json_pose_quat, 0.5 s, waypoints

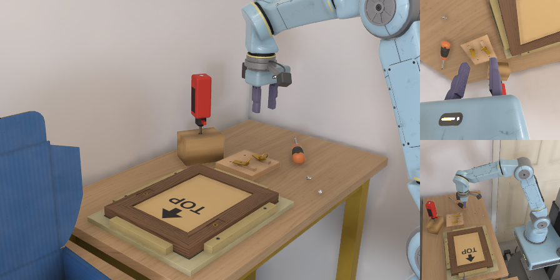R 530 -105 185, 0 0 -100, 18 98 0, 38. Camera -101 826 543, 59 -72 -37, -77 -64 2
{"arm": {"position": [0.530, -0.105, 0.185], "rotation": [0.001, 0.092, 0.996, 0.001], "gripper": 0.038}}

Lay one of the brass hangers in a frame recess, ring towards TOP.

{"arm": {"position": [0.579, -0.187, 0.058], "rotation": [0.001, 0.185, 0.983, -0.001]}}
